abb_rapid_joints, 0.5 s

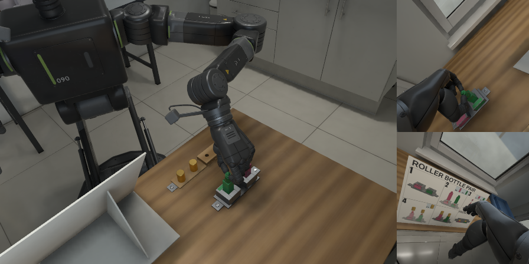R joints 122 44 -77 120 -98 98 -106, 453 -138 283, 0 0 -100, 100 0 0, 96, tips 15 -12 123, 21 106 124, 4 106 125, -13 107 122, -28 104 102. L joints 85 64 -76 114 50 -71 63, 551 292 79, 6 -1 -100, -99 -15 -5, 3, tips 18 -33 107, 18 -58 108, 7 -44 66, -10 -42 59, -22 -40 54. Torso joints 173. Base. Camera 944 115 641, -70 20 -69, 35 93 -9
T_ROB_R: MoveAbsJ [122.2,44.1,-76.9,120.4,-98.0,97.6,-105.5], vmax, fine, tool0;
T_ROB_R: g_MoveTo 96.0;
T_ROB_R: Set_thumb [14.9,-12.0,123.1];
T_ROB_R: Set_index [21.1,105.6,124.2];
T_ROB_R: Set_middle [4.0,106.3,125.3];
T_ROB_R: Set_ring [-12.5,106.7,121.6];
T_ROB_R: Set_little [-28.1,104.4,102.2];
T_ROB_L: MoveAbsJ [85.3,63.7,-76.3,113.6,49.6,-71.2,63.0], vmax, fine, tool0;
T_ROB_L: g_MoveTo 2.7;
T_ROB_L: Set_thumb [17.6,-33.3,106.6];
T_ROB_L: Set_index [18.3,-58.0,108.1];
T_ROB_L: Set_middle [6.8,-43.8,66.2];
T_ROB_L: Set_ring [-9.7,-42.2,59.1];
T_ROB_L: Set_little [-21.6,-40.3,53.6];
Set_torso [172.9];
Set_base [0.0,0.0,0.0];

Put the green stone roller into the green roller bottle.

T_ROB_L: MoveAbsJ [85.3,63.6,-76.3,113.6,49.5,-71.3,63.1], vmax, fine, tool0;
T_ROB_L: g_MoveTo 9.6;
T_ROB_L: Set_thumb [17.5,-27.8,106.6];
T_ROB_L: Set_index [17.7,-64.5,108.3];
T_ROB_L: Set_middle [6.8,-43.9,66.8];
T_ROB_L: Set_ring [-9.8,-42.3,59.7];
T_ROB_L: Set_little [-21.4,-40.3,53.6];
Set_base [0.1,0.0,0.0];
